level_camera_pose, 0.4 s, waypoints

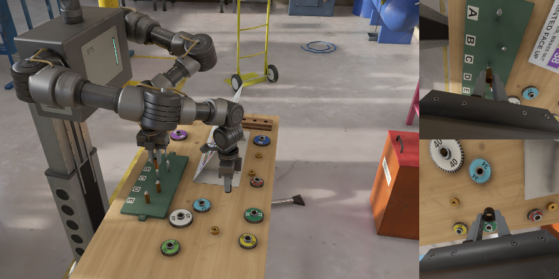R 41 873 997, 0 100 0, 19 0 98, 26. L -225 873 1145, 0 100 0, 97 0 -23, 16. Base. Camera 988, -1 56 83, 100 2 0
R510718499500600500519500598026 L444718536500600500597500477016 B500500500

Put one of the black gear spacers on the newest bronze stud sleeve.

R510718499500600500519500598000 L444726536500600500597500477000
